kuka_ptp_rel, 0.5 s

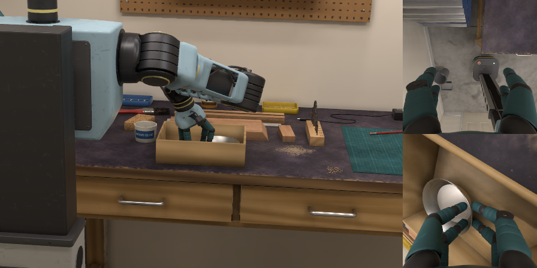R joints 58 47 -72 94 -135 91 105, 533 -303 32, 21 -35 -91, -46 79 -41, 6, tips 18 -12 130, 19 10 130, -19 10 131, -19 -11 131. L joints 120 63 -91 107 -68 110 -42, 410 275 339, 0 0 -100, 0 -100 0, 112, tips 19 66 131, 19 -66 131, -19 -66 131, -19 66 131. Torso joints 734. Camera -1311 -427 646, 95 6 -30, 8 -100 3

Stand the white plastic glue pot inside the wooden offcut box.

R: PTP_REL {A1 1.35, A2 0.38, A3 0.93, A4 2.39, A5 1.17, A6 2.93, A7 0.37}
R: GRIP(14.2)
R: SET_thumb({thumb_x 1.0, thumb_y -0.5, thumb_z 0.8})
R: SET_index({index_x 0.0, index_y 1.7, index_z 0.9})
R: SET_ring({ring_x 0.0, ring_y -0.4, ring_z 0.0})
L: PTP_REL {A1 0.01, A2 0.04, A3 0.01, A4 0.07, A5 0.01, A6 -0.01, A7 0.03}
